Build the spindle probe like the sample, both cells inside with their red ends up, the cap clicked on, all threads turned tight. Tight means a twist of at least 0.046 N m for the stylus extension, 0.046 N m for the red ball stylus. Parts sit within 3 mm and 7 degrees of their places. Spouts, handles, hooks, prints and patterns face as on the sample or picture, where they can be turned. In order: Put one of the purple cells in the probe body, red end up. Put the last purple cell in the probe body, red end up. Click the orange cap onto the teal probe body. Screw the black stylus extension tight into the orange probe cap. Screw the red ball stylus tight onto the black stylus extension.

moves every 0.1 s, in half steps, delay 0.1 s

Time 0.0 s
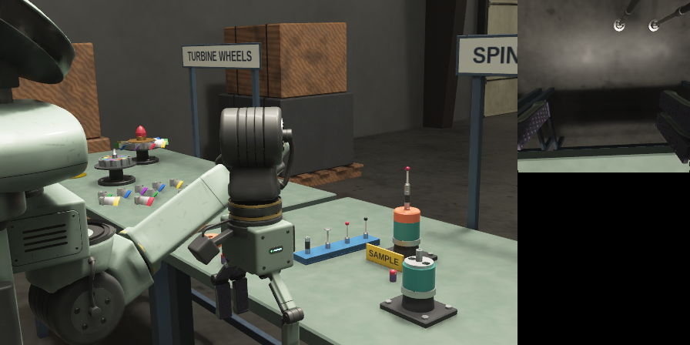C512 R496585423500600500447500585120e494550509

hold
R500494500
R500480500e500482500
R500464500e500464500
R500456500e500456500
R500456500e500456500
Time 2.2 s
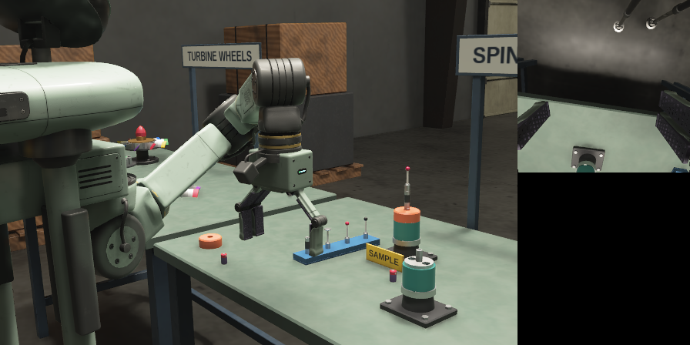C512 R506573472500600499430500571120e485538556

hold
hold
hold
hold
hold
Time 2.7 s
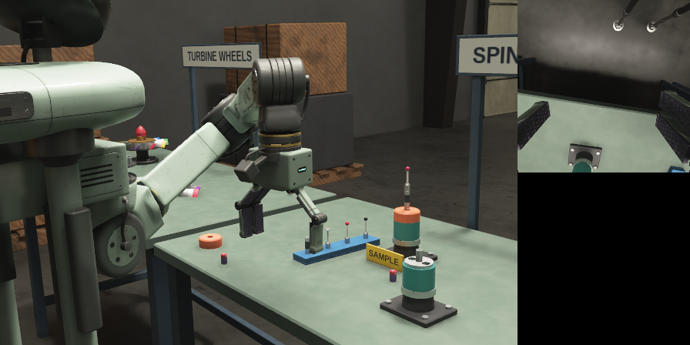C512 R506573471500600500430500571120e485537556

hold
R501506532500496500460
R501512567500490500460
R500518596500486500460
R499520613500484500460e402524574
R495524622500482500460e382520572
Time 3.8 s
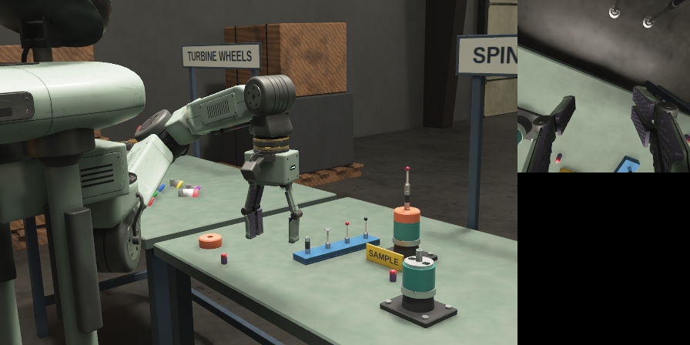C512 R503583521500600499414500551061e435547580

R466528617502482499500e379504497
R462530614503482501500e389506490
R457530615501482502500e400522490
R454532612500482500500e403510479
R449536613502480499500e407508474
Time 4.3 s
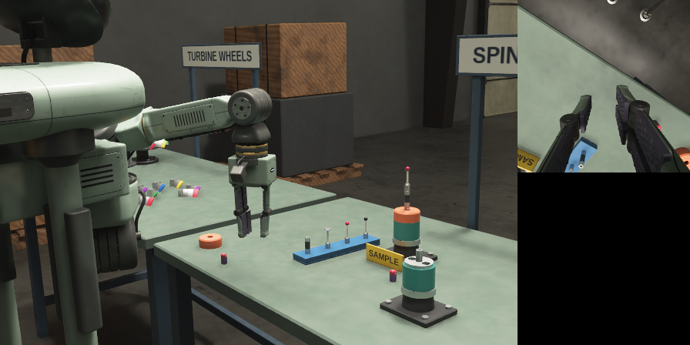C512 R493591552500600499407500536030e406551578

R445536606503480501500e422522479
R445540601503482501500e436536483
R448544592503484501500e446536484
R462544568500486500500e462530488
R477540542500490500500e477522493
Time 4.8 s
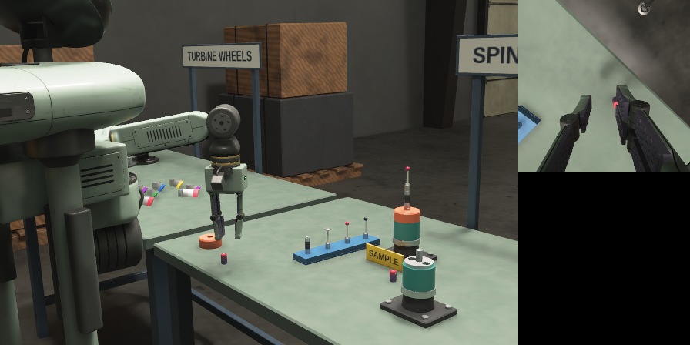C512 R478602579500600499402500519030e388559573

R491524520e492512498
Re498506501
R502500499503500501500
hold
R500502500500500500494
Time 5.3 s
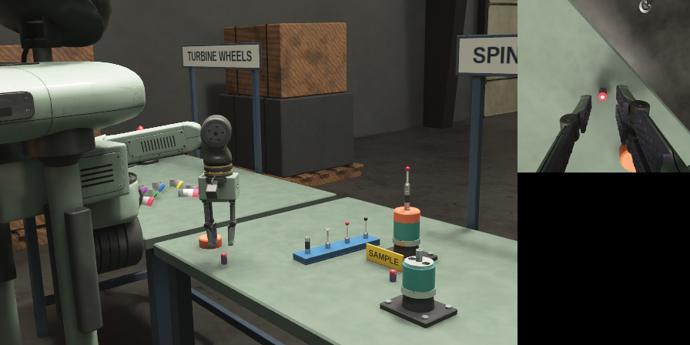C512 R476606583500600500401500516030e387560573

R502516503
R505532504
R507536503
R503530501
R500516500
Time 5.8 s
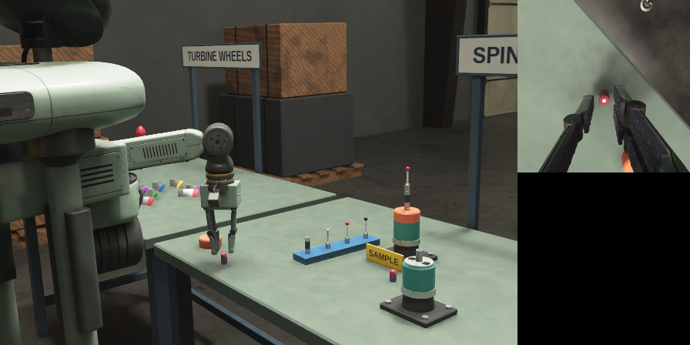C512 R477613584500600500401500516024e388564574

hold
hold
R500500500500500500476
hold
hold
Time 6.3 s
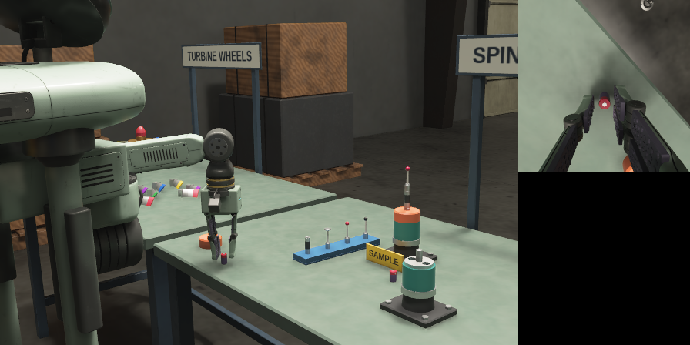C512 R477614584500600500401500516021e387564574

hold
hold
hold
hold
hold
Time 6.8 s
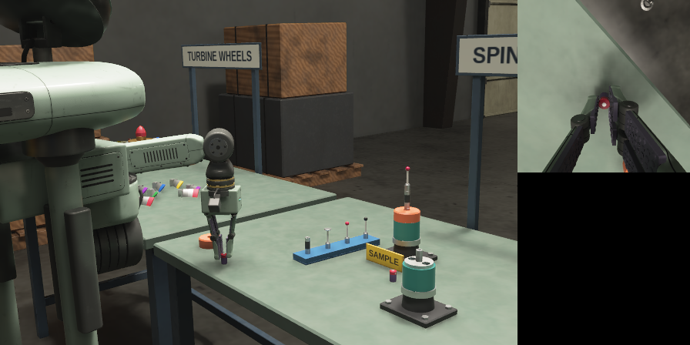C512 R477614584500600500401500516012e387564574

hold
hold
R502486499
R506472494500498500500
R525458480501492502500
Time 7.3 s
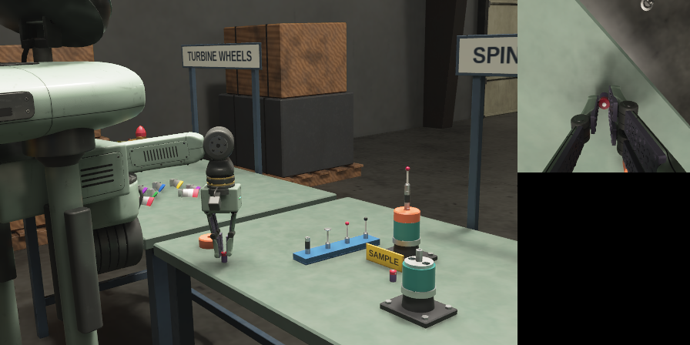C512 R477611583500600500401500516012e388563574

R546450465501488502500
R569448449500486500500
R584450437499484498500
R591454433500484500500
R591458433500484500500
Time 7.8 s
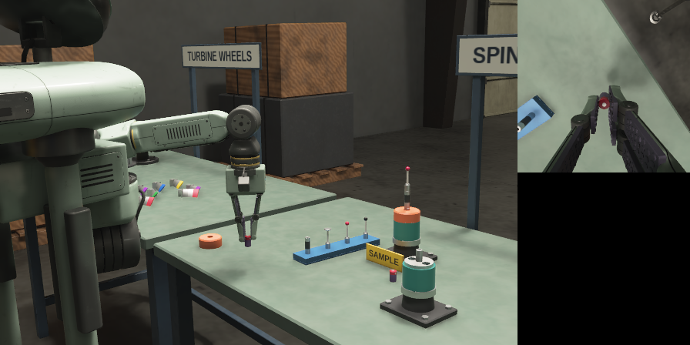C512 R496598569499600500400499502012e407551579

R591462431499484498500
R591464431499484498500
R596466430499484498500
R594468431499484498500e610484492
R595468428499482498500e614492487
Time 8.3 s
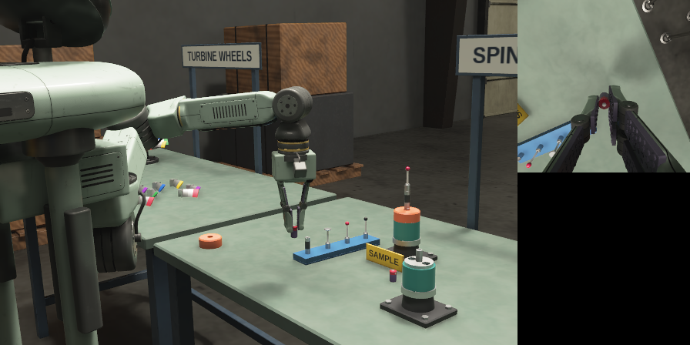C512 R521588550499600500401499487012e436541578

R595472428502482499500
R594474431502484499500e609484467
R596474430501484497500e610504466
R594480431501484497500e608504458
R595484428499484498500
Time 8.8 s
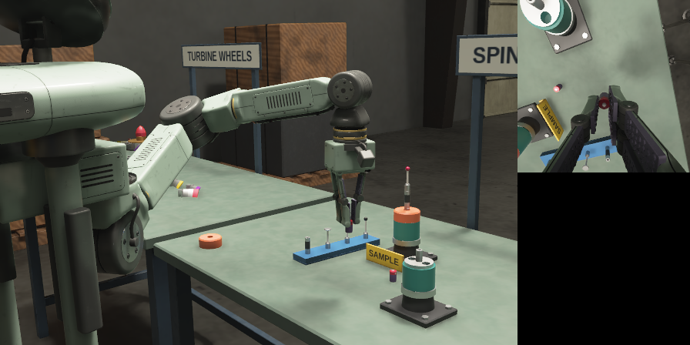C512 R547581531499600500404499471012e468539568

R593488430499484498500
R587496435502486499500
R569510451502488499500
R544520469501492497500
R519516489
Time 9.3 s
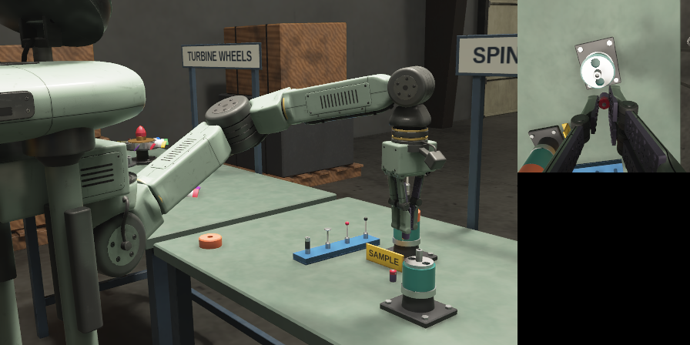C512 R567581515499600500408499460012e488539554

R504506500499498498500
hold
R501500502500500500500
hold
hold
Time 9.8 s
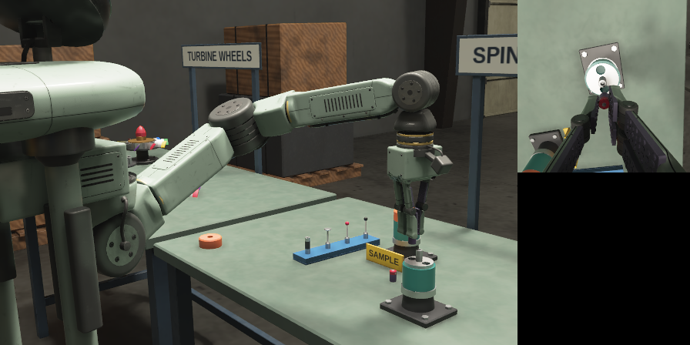C512 R568582515500600500409500459012e488539554

R500504500
R499508498
R499510498
R500510500
R500512500
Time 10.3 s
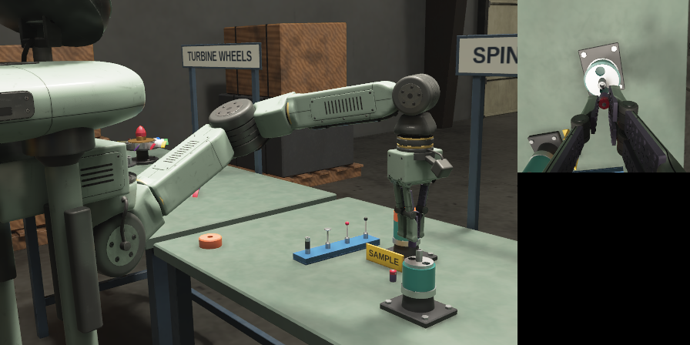C512 R568584515500600500409500459012e488540554

R500512500
R500512500
R500510500
R500510500
R500512500
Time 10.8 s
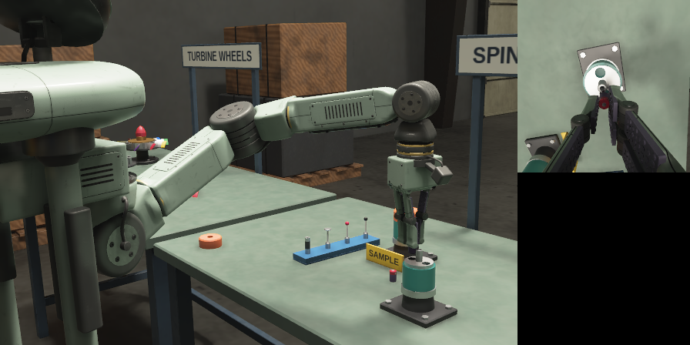C512 R568587515500600500409500459012e488541555

R500512500
R500510500
R500510500
R500510500
R500510500
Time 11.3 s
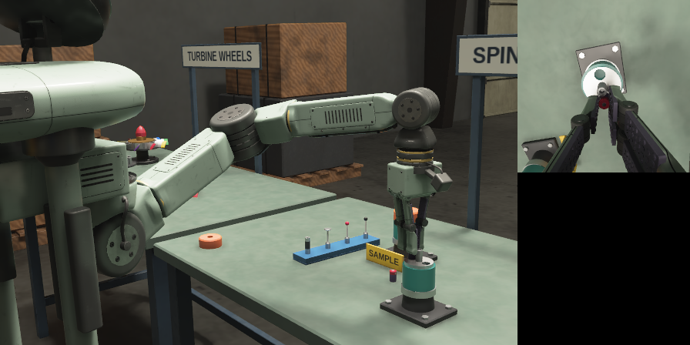C512 R568590515500600500409500459012e488542556

R500512500
R500512500
R500510500
R500506500
hold
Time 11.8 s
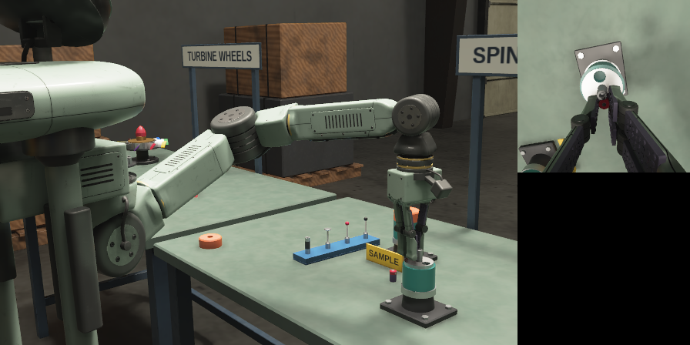C512 R568592515500600500409500459012e488543556

hold
R500502500500500500510
hold
hold
hold
R500486500500500500508
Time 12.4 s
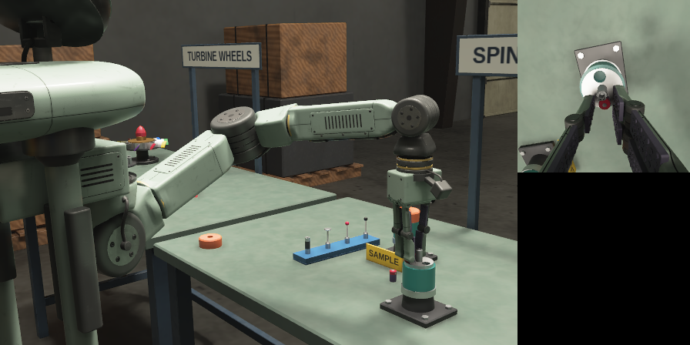C512 R568593515500600500409500459022e488544556

R500462500
R498460520500504500500
R498482558500510500500
R496516589500514500500
R495546604500516500500
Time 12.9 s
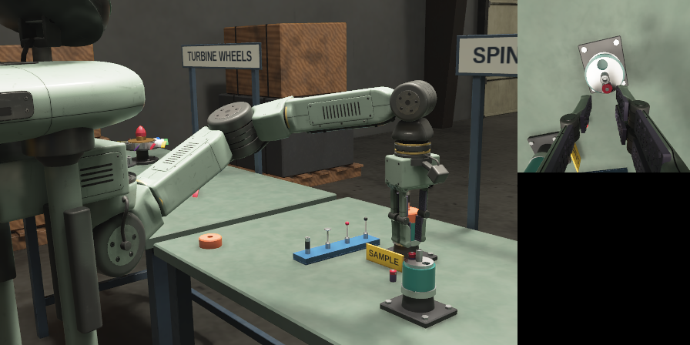C512 R567587523500600500407500464030e485543559

R493566600500516500500
R494576595500516500500
R495572576500514500500
R497560546502510499500
R497540523503506501500
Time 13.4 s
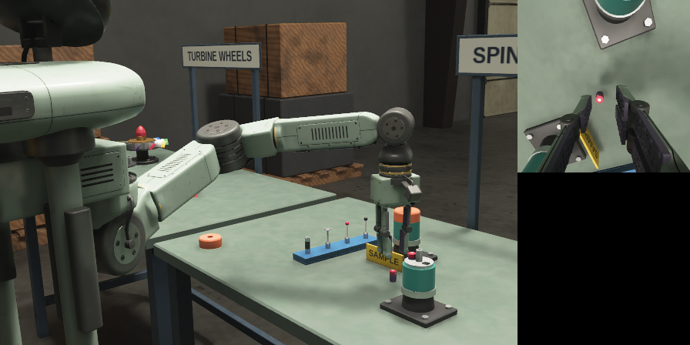C512 R566605547500600499403500477030e478554569

R500518507
hold
R500500500
hold
R503506501500500500494
R507518500
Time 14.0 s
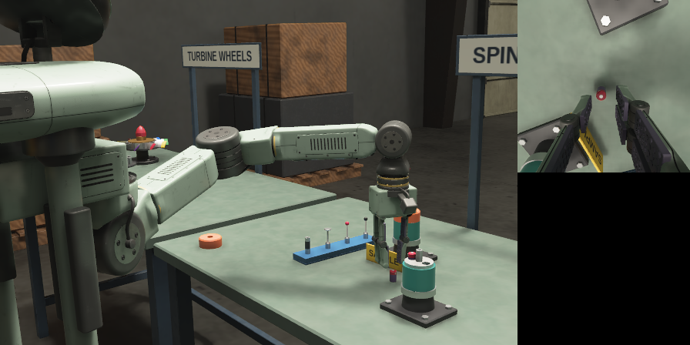C512 R566609549500600500402500479030e478555569

R507526500
R503526501
R500518500
hold
R500502500
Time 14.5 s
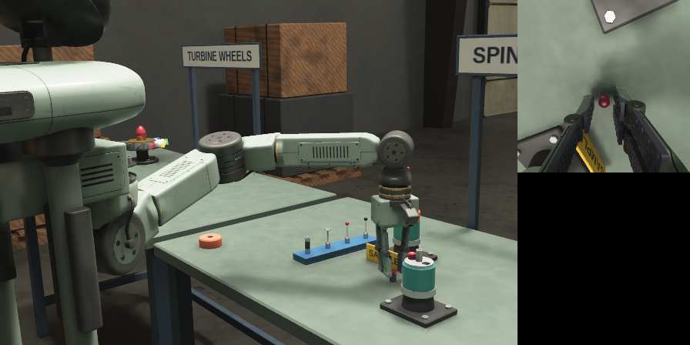C512 R567614549500600500402500479024e479557569

R500500500499500498476
hold
R500500500500500500500
hold
hold
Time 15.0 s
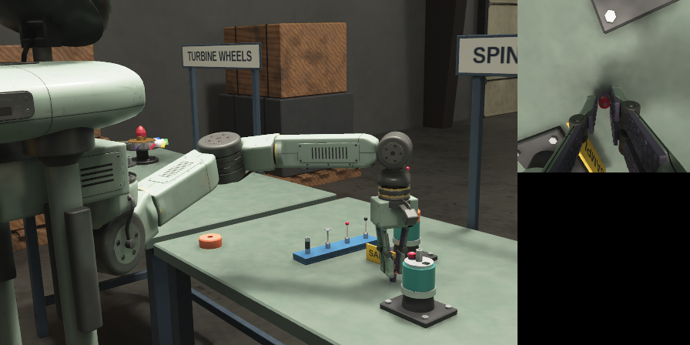C512 R567614549500600500402500479013e479558569

hold
hold
hold
hold
hold
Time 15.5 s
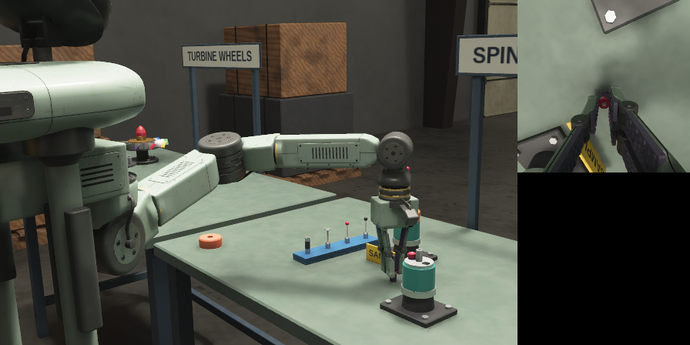C512 R567614549500600500402500479012e479557569

R500486500
R504470495500496500500
R519452481500486500500
R536438467500478500500
R547426446500470500500
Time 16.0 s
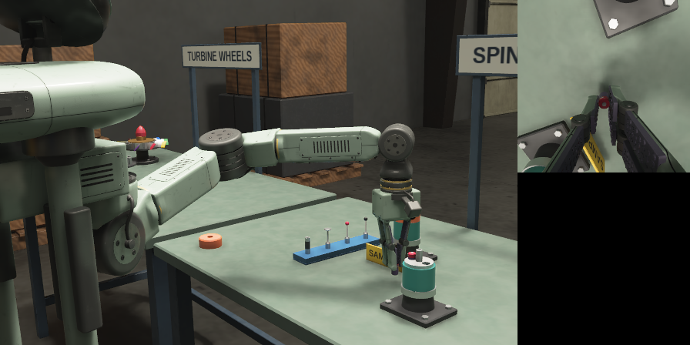C512 R570607546500600500404500472012e483553565

R549424430502466499500
R538426416502466499500
R522430409500466500500
R498434401500464500500
R477448404500466500500
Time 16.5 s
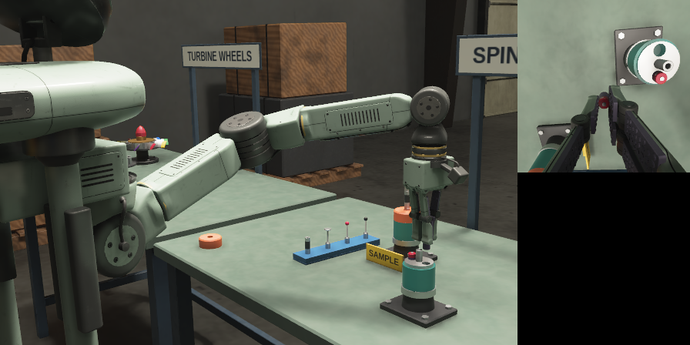C512 R579587525500600500417500444012e494543550

R466474418500470500500
R468502440498476501500
R480524468
R491532489498496501500
R498524501
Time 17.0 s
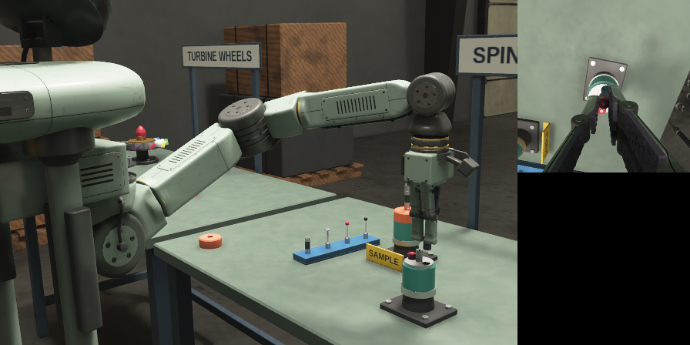C512 R572585508500600500431500428012e493540549

hold
hold
hold
R500502500
R500508500
R500512500
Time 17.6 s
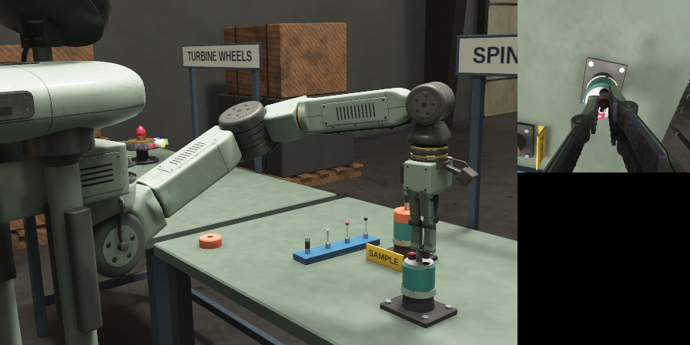C512 R572587509500600500431500428012e493541550

R500512500
R500510500
R500510500
R500510500
R500510500
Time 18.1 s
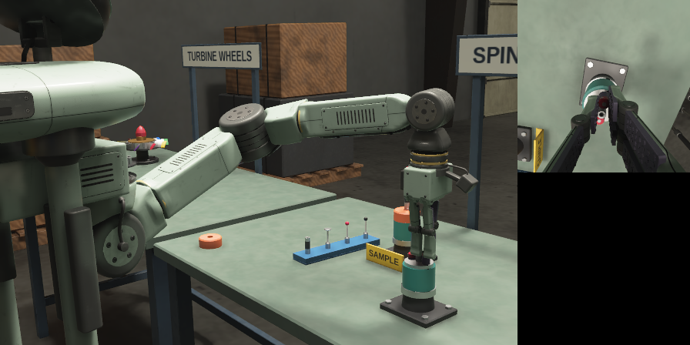C512 R572590508500600500431500428012e493542550

R500510500
R500510500
R500508500
hold
hold
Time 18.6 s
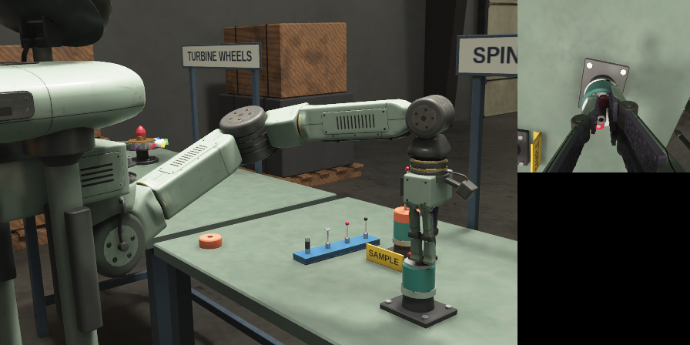C512 R572592508500600500431500428012e493543551

R500500500500500500510
hold
hold
hold
R500496500500500500540
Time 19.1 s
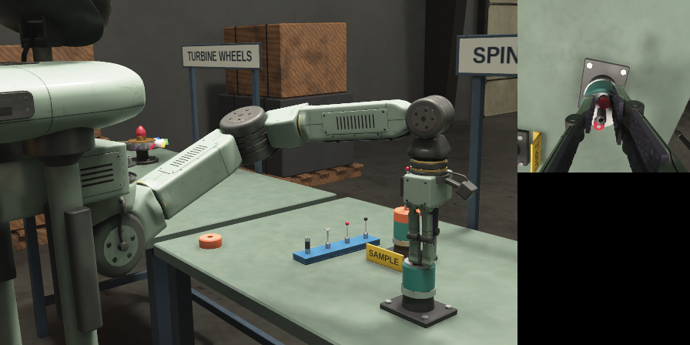C512 R572592508500600500431500428022e493543551

R500476500500500500540
R494454506500500500540
R469454530500500500540
R440468560500500500538
R422484583
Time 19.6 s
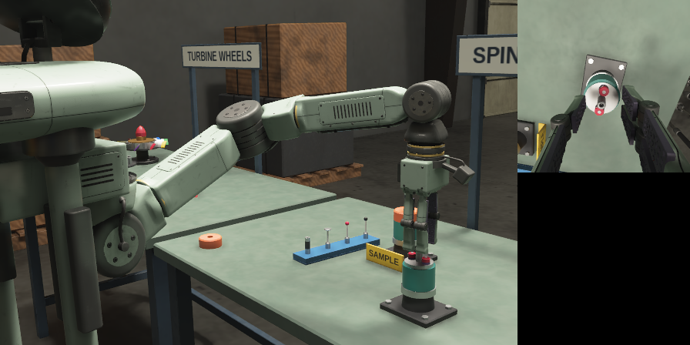C512 R568584513500600500431500428054e486539555

R411496589
R410504590
R408508591
R410510590
R409514593e388508542
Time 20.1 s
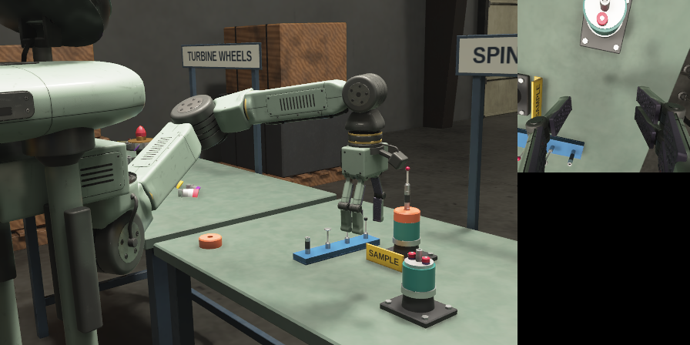C512 R544584537501600500431501428078e459539573

R410516590e390512534
R411516589
R409518593
R411518589
R410520590
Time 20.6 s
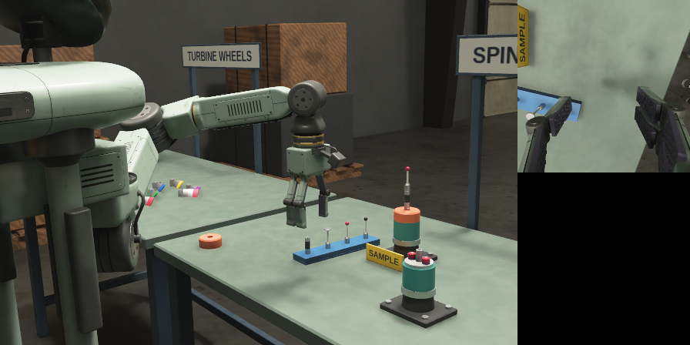C512 R520588561501600500431501428078e429544580

R410520590
R411520589
R411522589
R413524588
R413528588e424510478
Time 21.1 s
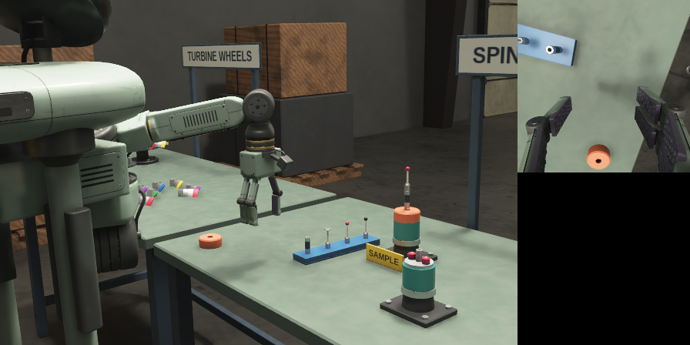C512 R495594586500600500431500428078e405553578

R414530585e430496473
R412530586e439506476
R414536585
R421540581
R441540561
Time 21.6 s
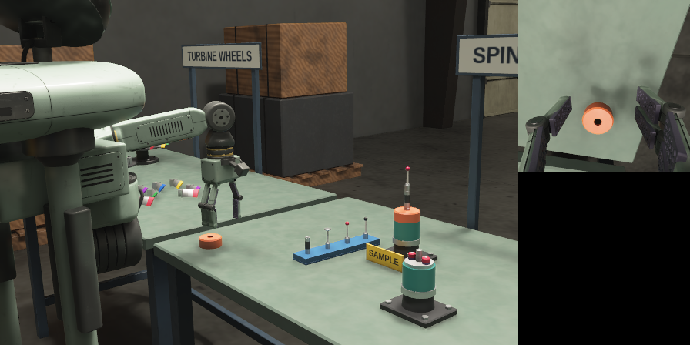C512 R471603609500600500431500428078e389557573

R465536538
R484522517
hold
hold
hold
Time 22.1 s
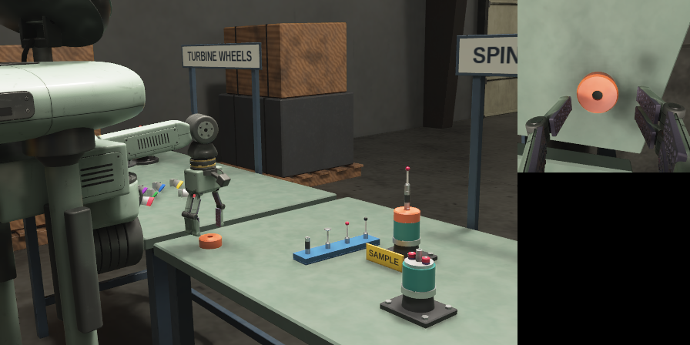C512 R464609616500600500431500428078e386560572

hold
hold
R508516505500500500494
R515532510
R512542509
